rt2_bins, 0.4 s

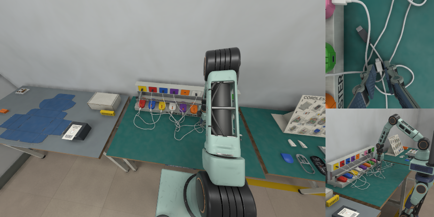R 516 -100 27, 4 -14 -99, -95 -31 1, 20. Base. Camera -5 147 770, 65 9 -76, 14 -99 0

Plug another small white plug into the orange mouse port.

0 129 126 129 149 134 129 255 128 128 128
